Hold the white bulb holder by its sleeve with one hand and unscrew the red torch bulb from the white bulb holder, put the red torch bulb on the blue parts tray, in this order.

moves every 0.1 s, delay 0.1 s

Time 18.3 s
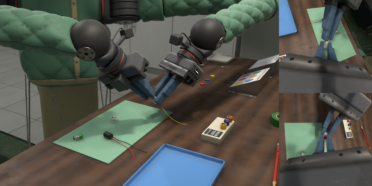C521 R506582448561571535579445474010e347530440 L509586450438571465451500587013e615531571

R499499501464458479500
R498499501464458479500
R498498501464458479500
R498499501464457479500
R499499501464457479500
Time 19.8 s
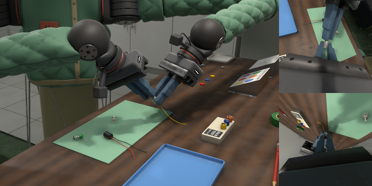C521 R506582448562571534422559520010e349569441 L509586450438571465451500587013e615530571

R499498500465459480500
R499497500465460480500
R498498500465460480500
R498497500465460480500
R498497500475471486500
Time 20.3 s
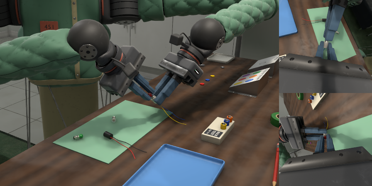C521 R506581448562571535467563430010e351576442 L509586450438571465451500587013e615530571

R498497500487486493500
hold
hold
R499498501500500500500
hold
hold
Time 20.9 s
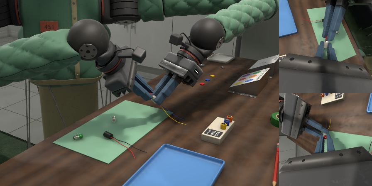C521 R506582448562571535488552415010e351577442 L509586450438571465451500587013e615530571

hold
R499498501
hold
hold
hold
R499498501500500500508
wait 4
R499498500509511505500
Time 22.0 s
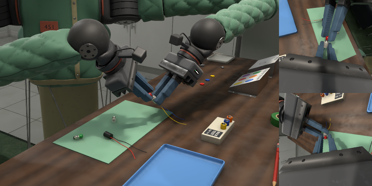C521 R506581448562571535488552415018e352577442 L509586450438571465451500587013e615530571

R498498500521525512500
R498497500529533516500
R499498501533538518500
R499499501534540519500
R499499500535540520500e501486497
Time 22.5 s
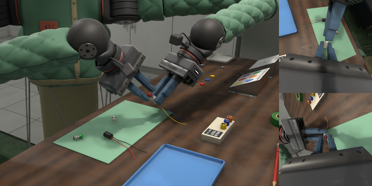C521 R506581448562571534439571464018e350572441 L509586450438571465451500587013e615530571

R499498500535540520500
R499498501534540519500
R499499502535540520500
R499499501534540519500
R499499501535541520500
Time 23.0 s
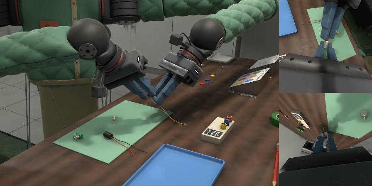C521 R506582448561571534426536558018e348564440 L509586450438571465451500587013e615530571

R499498501535540520500
R499499501535540520500e502482498
R499498501534540519500
R499498501533540519500
R499499501535540520500
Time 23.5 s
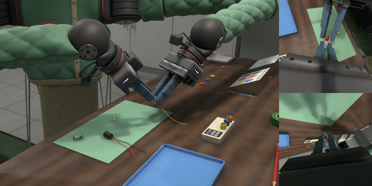C521 R506582448562571534488466593018e347553439 L509586450438571465451500587013e615530571

R499498500535540520500
R499499500535541520500e502477499
R499498501536542521500
R499498501536542521500
R499498501536542521500
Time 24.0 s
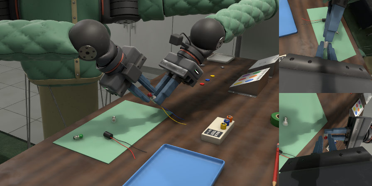C521 R506582448561571535557430543018e346542439 L509586450438571465451500587013e615530571

R499498501536543521500
R499498501537543521500e508470502
R498498501536541520500
R498498501536541520500
R499499501536542521500
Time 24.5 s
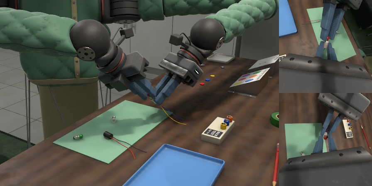C521 R506582448562571535574463444018e347525441 L509586450438571465451500587013e615530571

R499498501536542521493
R499498501527531516500
R499498500512514507500
R499499500503504502496
R498499500500500500500
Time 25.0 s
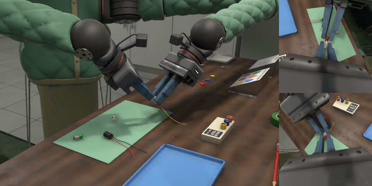C521 R506582448562571535530519407011e351509443 L509586450438571465451500587013e615530571

hold
R499498501
R499498501490489495497
R499498501476472486500
R499499501467462481500
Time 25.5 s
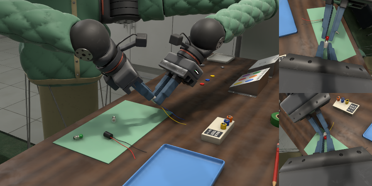C521 R506581448561571535542508409010e349514442 L509586450438571465451500587013e615530571

R498499500464458479500
R499498501464458479500
R499498501464458479500
R499498501464458479500
R499499501464458479500
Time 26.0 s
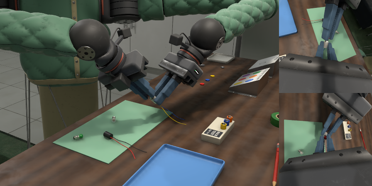C521 R506581448561571535579447470010e347530440 L509586450438571465451500587013e615530571

R499499501464458479500e503534498
R499498501464458479500
R499498501464458479500
R499498500465459479500
R499499500466460480500
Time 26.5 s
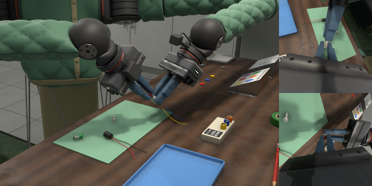C521 R506581448561572534531439573010e347549439 L509586450438571465451500587013e615530571

R499499501466460480500e504527501
R499498501466461480500
R499498501465460480500
R499498501465460480500
R499498501465459480500
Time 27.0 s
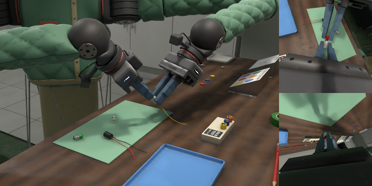C521 R506581448561571534460491591010e347559440 L509586450438571465451500587013e615530571

R499499501466460480500e507520502
R499498501466459480500
R499498500466460481500
R499498501465459480500
R498498501465460480500
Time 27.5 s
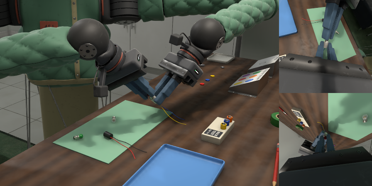C521 R506581448562571534422561515010e350570441 L509586450438571465451500587013e615530571

R498497500465460480500
R498497500465459480500
R498497500466460480500e506511502
R498498500467461481500
R498497500476473487500
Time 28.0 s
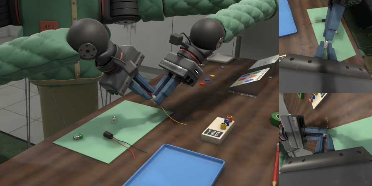C521 R506581448562570535470562428010e351577442 L509586450438571465451500587013e615530571

R498497500489489494500
hold
R498498500500500500500
hold
R499498501500500500500
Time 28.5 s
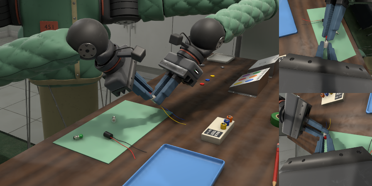C521 R506581448562571535489551415010e351577442 L509586450438571465451500587013e615530571

R499498501
hold
hold
R499498501
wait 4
R499498501500500500508
hold
hold
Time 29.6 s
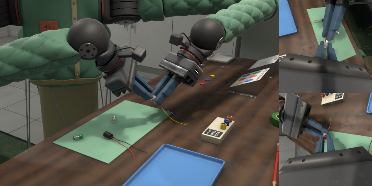C521 R506581448562571534489551415018e352577442 L509586450438571465451500587013e615530571

hold
R498499500506507503500
R498498500518521510500
R498497500527532515500
R499497501532537518500
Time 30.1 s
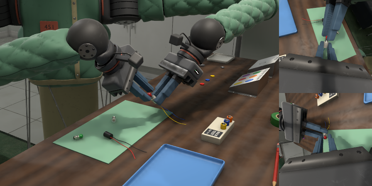C521 R506581448562571534468563429018e351576442 L509586450438571465451500587013e615530571

R499499501535539519500
R499499501534539519500
R499499500535540520500e500485497
R499498501535540520500
R499498501534540520500
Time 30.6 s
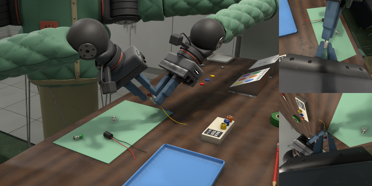C521 R506581448562571535422560516018e349570441 L509586450438571465451500587013e615530571

R499498501535541520500
R499499501535540520500
R499499501534540520500
R499499501534540519500
R499498501534540519500e501482498
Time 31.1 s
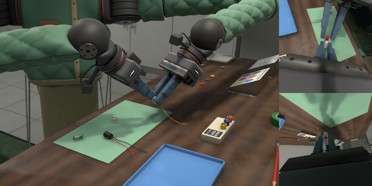C521 R506581448561571534460491591018e347559440 L509586450438571465451500587013e615530571

R499499501535541520500
R499498500535541520500
R499498501534539519500
R499498501534540520500
R499498501535541521500
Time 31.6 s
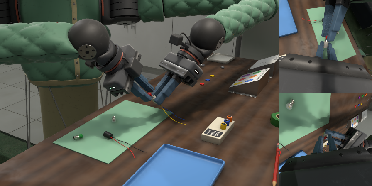C521 R506581448561571534539435565018e346547439 L509586450438571465451500587013e615531571

R499498501536542521500e503474500
R498499501537543521500
R498498501537543521500
R499499501536542521500
R499498500536542521500
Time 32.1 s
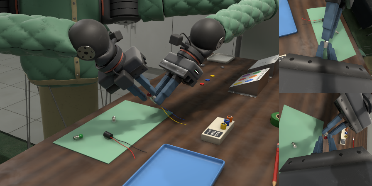C521 R506581448561571535579447469018e347531440 L509586450438571465451500587013e615530571

R499498501537543521500
R499498501537543521500
R499498501536542521500e511464506
R499498500531536518493
R499498501517520510500
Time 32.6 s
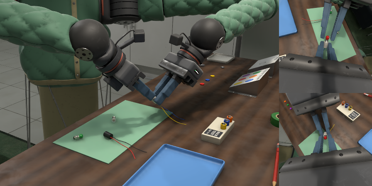C521 R506581448562571535541509409018e349515442 L509586450438571465451500587013e615530571

hold
R498499500500500500497
hold
R499498501500500500497
R499498501494494497497
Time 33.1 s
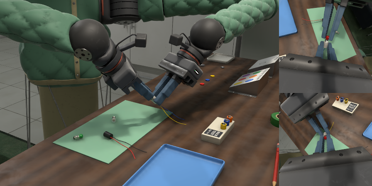C521 R506581448562571535530520407010e350510443 L509586450438571465451500587013e615530571

R499498501480477489497
R498499501469464482500
R498499500465459479500
R499499500464458479500
R499498501463458479500
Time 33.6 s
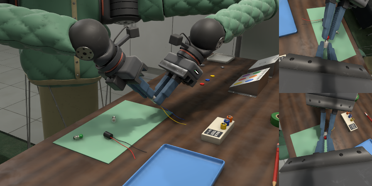C521 R506581448561571535575462445010e347526440 L509586450438571465451500587013e615530571

R499498501463457479500
R499498501463457479500
R499499500464458479500
R499499500463457478500
R499498500464458479500
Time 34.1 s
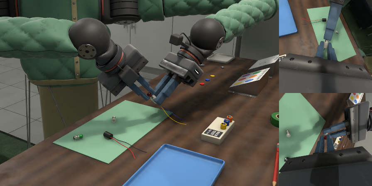C521 R506581448561571534556430545010e346544439 L509586450438571465451500587013e615530571

R499498501465459479500e504529500
R499498501466460480500
R499498501465460480500
R499498501465460480500
R499498501466460480500
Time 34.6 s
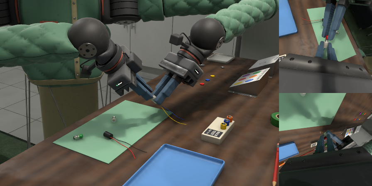C521 R506581448561572534479474594010e347557439 L509586450438571465451500587013e615530571

R499498501466460480500
R499498500465459479500e506521502
R499498501466460480500
R499498501465459480500
R499498501465459480500
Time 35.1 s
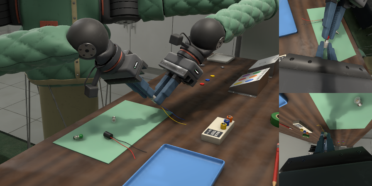C521 R506581448562571534424544548010e348567441 L509586450438571465451500587013e615530571

R499498501466460480500
R498498501465460480500
R498497500466460480500
R498497500465459480500
R498497500465460480500e507511502
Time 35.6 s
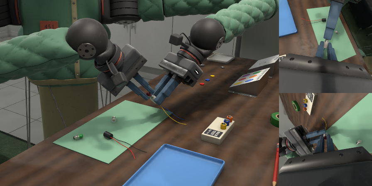C521 R505581448562570535446570453010e350575442 L509586450438571465451500587013e615530571

R499498501465461481500
R499498501472468485500
R499499501486483492500
R499499501
hold
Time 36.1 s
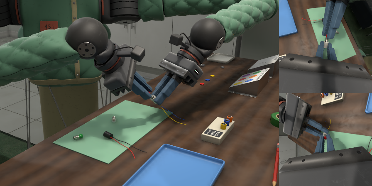C521 R505581448562571535489552415010e351578443 L509586450438571465451500587013e615530571

hold
R495494499
R491489496501501500500
R488485491503504502500
R489486486507509504500
R496492475515517507500 L498501501500501497500
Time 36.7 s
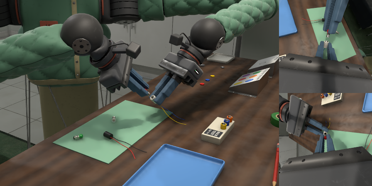C521 R502577445562571535484554417010e348575442 L509586450438571465451500587013e615530571

R504501465522524511500 L497503502500503494500
R510508455528530514500 L496506502500507488500
R513510450532534516500 L496508503501510483500
R512510450533535516500e523493497 L495509503502511480500
R512510451533536517500e525491497 L494510504503513479500
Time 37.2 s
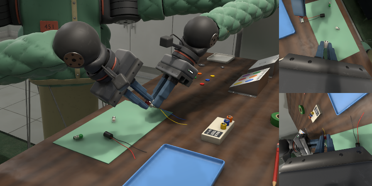C521 R505579425563569536443573462010e353573441 L508589450447580471460507591013e614527565

R511509454533536517500e526490497 L494510504503514478500
R512508458534536517500 L495509504504515479500e482476459
R510506462533535517500 L496508504506515480500e480477458
R509506466533534517500 L496507504506516480500e478478458
R506510473530531516500 L496507505506515482500e478481461
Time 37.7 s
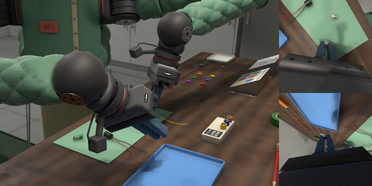C521 R512585399566566537428540557010e367565440 L505596452479597489492510599013e603512543

R505512480526526514500 L497505504507513484500
R503514487518519509500 L496503503505509489500
R502517493512512506500 L496503503504506493500
R501517497506506503500 L496503502502503496500
R500513498 L496502501
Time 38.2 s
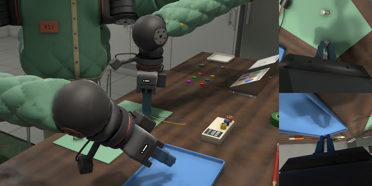C521 R514592391567564537450502587010e371565440 L504599453499600499512501599013e597507532

R499510499 L496501501
R499506499 L496500501
R499503500
hold
hold
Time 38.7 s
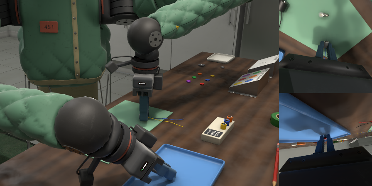C521 R514598389567564537452500588010e372568440 L503600454500600500512500599013e595506530

R499499501500500500518 L499499501500500500515
hold
hold
hold
hold
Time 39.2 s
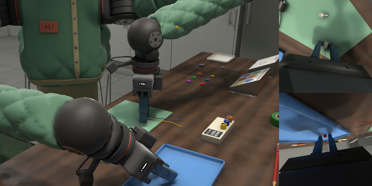C521 R514598389567564537452500588028e372568440 L503600454500600500512500599028e595506530

hold
R498495501 L499496501
R496491500 L499491500
R495486498 L499485500
R493482498 L499481501
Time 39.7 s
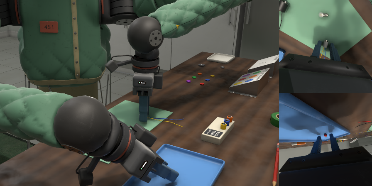C521 R514596389567564537452500588028e372567440 L503598453500600500512500599028e596505531

R492477497 L499476501e499493502
R491472496 L499471501e499492503
R491471496 L499469501e498491503
R491472497 L499472501500500500500e498492502
R492474497 L499474501
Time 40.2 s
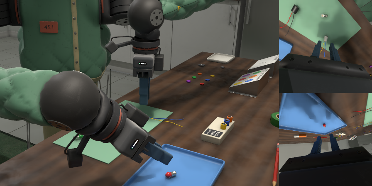C521 R510584387567564537452500588028e369560439 L503585454500600500512500599028e595500535

R493478497 L499478501
R494483498 L499481501
R495487499 L499486500
R496491500 L499491501
R497495500
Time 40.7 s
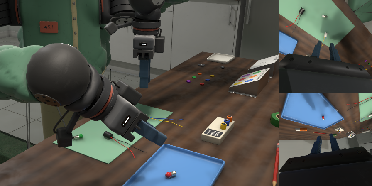C521 R507575385567564537452500588028e368556439 L503576453500600500513500599028e595498537

L499498501
R499498501
hold
hold
hold
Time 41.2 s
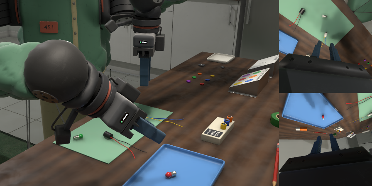C521 R507574385567564537452500588028e368556439 L503575454500600500512500599028e595498537

hold
hold
hold
hold
hold
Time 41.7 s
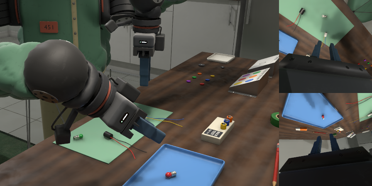C521 R507574385567564537452500588028e368556439 L503575454500600500512500599028e595498537

done
